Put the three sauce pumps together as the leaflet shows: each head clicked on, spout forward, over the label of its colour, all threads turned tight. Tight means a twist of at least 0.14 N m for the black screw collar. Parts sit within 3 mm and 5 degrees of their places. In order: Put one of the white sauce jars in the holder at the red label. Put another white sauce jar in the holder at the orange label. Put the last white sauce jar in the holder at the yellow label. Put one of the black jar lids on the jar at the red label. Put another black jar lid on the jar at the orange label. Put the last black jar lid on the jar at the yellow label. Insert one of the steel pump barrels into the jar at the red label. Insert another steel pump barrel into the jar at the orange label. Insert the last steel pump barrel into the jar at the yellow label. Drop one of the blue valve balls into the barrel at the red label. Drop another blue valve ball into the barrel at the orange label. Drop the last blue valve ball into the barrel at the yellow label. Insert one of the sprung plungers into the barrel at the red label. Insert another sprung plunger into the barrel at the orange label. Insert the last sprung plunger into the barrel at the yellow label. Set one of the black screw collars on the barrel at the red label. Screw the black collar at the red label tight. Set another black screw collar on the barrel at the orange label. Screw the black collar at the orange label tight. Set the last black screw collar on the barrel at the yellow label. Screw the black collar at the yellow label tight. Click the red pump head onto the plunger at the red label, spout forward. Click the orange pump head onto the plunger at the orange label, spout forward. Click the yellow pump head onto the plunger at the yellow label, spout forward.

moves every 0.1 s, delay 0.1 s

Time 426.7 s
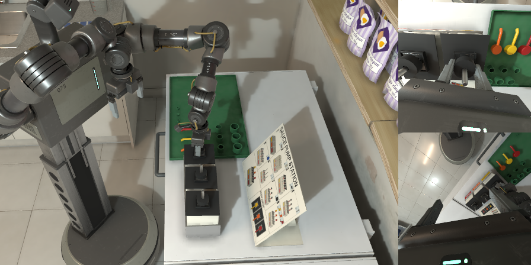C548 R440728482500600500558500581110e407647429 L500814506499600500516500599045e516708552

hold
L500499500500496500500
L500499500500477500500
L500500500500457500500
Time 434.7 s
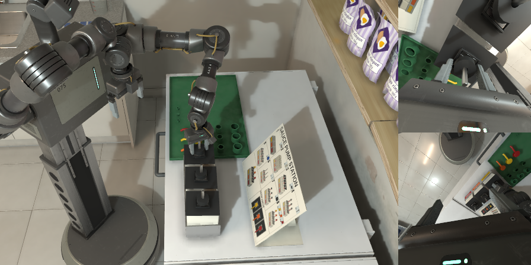C548 R440728482500600500558500581110e407647429 L500815506500600500412500452054e516715555

L500500500500443500500e500505501
L500500500500444500500
L500500500500444500500
L500500501500444500500e500504501
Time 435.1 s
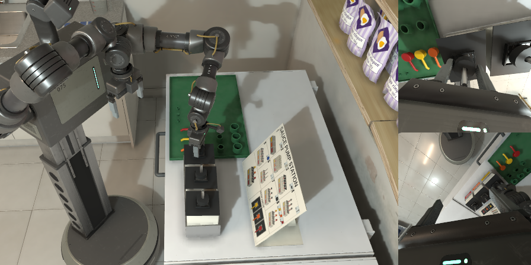C548 R440728482500600500558500581110e407647429 L500815506500600500474500403054e516717556

L499500500500443500500
L499500500500444500500
L499500500500444500500
L500500500500444500500
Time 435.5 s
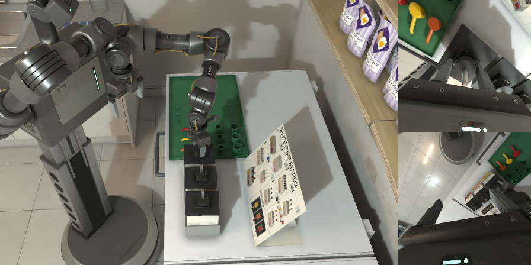C548 R440728482500600500558500581110e407647429 L500815506500600500551500414054e516719557

L500500500500443500500e500502501
L500500500500444500500e500496497
L500499499500447500500e500493495
L500499500500466500500
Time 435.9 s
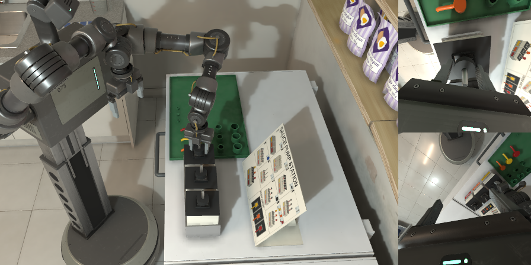C548 R440728482500600500558500581110e407647429 L500815506500600500597500477054e516720558

hold
L499500500500498500500
L499500500500500500486
hold
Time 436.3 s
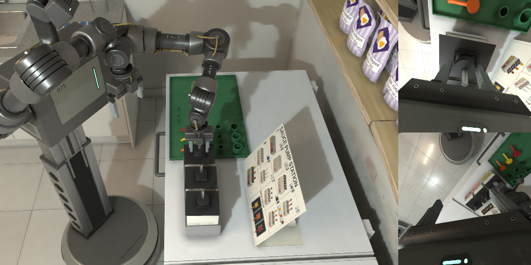C548 R440728482500600500558500581110e407647429 L499815506500600500600500498054e516719557

L500500500
hold
L500500500500504500500
L500500500500523500495
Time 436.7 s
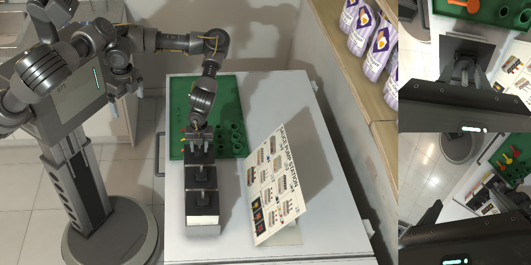C548 R440728482500600500558500581110e407647429 L500815506500600500600500498045e516719557

L500500500500544500500
L500500500500555500500e500493496
L500500500500558500500
L500500500500557500500
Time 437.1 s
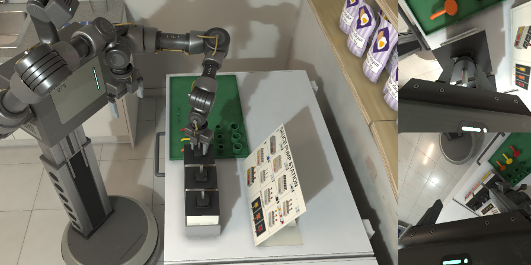C548 R440728482500600500558500581110e407647429 L500815506500600500580500440044e516718557

L499500500500557500500
L499500500500558500500e500492496
L500500500500558500500
L500500500500558499500
